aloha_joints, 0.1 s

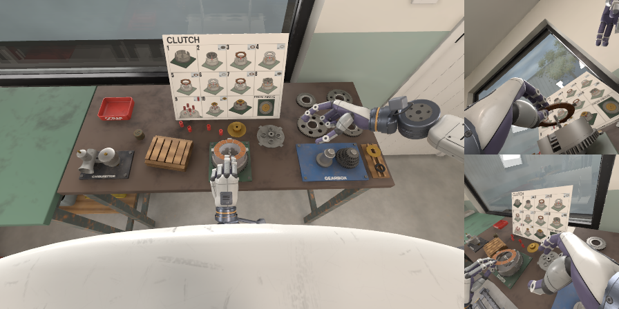R joints 20 75 -44 108 128 -32 -8, 456 -240 201, -19 74 -64, 97 25 0, 65, tips 15 7 125, 24 87 126, 6 87 126, -10 40 66, -21 39 60. L joints -1 13 -67 83 61 78 -62, 407 -2 104, 98 0 -19, -19 0 -98, 0, tips 15 -40 124, 23 -54 125, 6 -54 125, -10 -42 56, -22 -42 51. Torso joints 849. Base. Head -1 62. Camera 115 -1 691, 47 -1 -88, -2 -100 0
[-0.014, 0.219, -1.164, 1.442, 1.068, 1.368, -1.078, 0.00, 0.015, -0.040, 0.124, 0.023, -0.054, 0.125, 0.006, -0.054, 0.125, -0.010, -0.042, 0.056, -0.022, -0.042, 0.051, 0.358, 1.317, -0.763, 1.881, 2.226, -0.558, -0.138, 0.68, 0.015, 0.007, 0.125, 0.024, 0.087, 0.126, 0.006, 0.087, 0.126, -0.010, 0.040, 0.066, -0.021, 0.039, 0.060, 0.849, 0.000, 0.000, 0.000, -0.024, 1.078]

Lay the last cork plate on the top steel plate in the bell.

[-0.015, 0.220, -1.163, 1.444, 1.069, 1.365, -1.081, 0.00, 0.016, -0.053, 0.119, 0.022, -0.047, 0.123, 0.006, -0.049, 0.122, -0.011, -0.042, 0.056, -0.022, -0.042, 0.051, 0.358, 1.316, -0.763, 1.881, 2.225, -0.558, -0.137, 0.68, 0.015, 0.007, 0.125, 0.024, 0.087, 0.126, 0.006, 0.088, 0.126, -0.010, 0.040, 0.066, -0.021, 0.039, 0.060, 0.849, 0.000, 0.000, 0.000, -0.024, 1.078]
